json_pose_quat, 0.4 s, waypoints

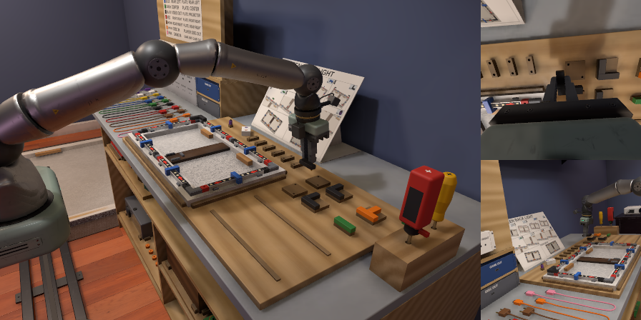R 756 -200 87, 15 0 -99, 1 -100 0, 15. Camera 133 -839 502, 47 76 -44, 85 -53 0
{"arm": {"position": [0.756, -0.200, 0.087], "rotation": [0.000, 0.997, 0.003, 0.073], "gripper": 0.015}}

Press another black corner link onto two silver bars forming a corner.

{"arm": {"position": [0.677, -0.057, 0.109], "rotation": [-0.001, 0.997, 0.004, 0.071], "gripper": 0.000}}
